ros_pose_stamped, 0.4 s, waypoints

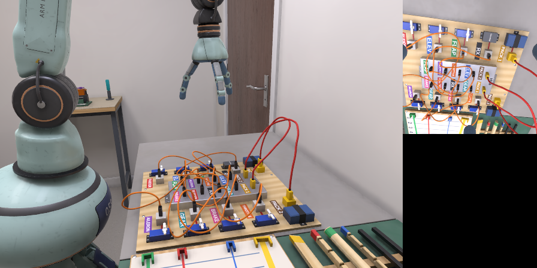R 371 47 240, 1 0 -100, 92 -38 1, 142, tips 0 -82 146, 71 41 147, -71 41 147. Base. Camera 227 -670 367, 15 94 -31, 99 -17 -4
pose: {position: {x: 0.3710, y: 0.0465, z: 0.2399}, orientation: {x: 0.832, y: 0.555, z: 0.004, w: 0.004}}
gripper: {position: 0.1421}
thumb: {thumb_x: 0.0000, thumb_y: -0.0819, thumb_z: 0.1465}
index: {index_x: 0.0712, index_y: 0.0407, index_z: 0.1467}
middle: {middle_x: -0.0707, middle_y: 0.0406, middle_z: 0.1468}
base: {forward: 0.0000, left: 0.0000, turn_left: 0.000}

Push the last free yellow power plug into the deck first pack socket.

pose: {position: {x: 0.3511, y: 0.0516, z: 0.2401}, orientation: {x: 0.851, y: 0.525, z: 0.000, w: 0.002}}
thumb: {thumb_x: 0.0000, thumb_y: -0.0825, thumb_z: 0.1463}
index: {index_x: 0.0712, index_y: 0.0406, index_z: 0.1468}
middle: {middle_x: -0.0706, middle_y: 0.0406, middle_z: 0.1469}
base: {forward: 0.0000, left: 0.0001, turn_left: 0.000}
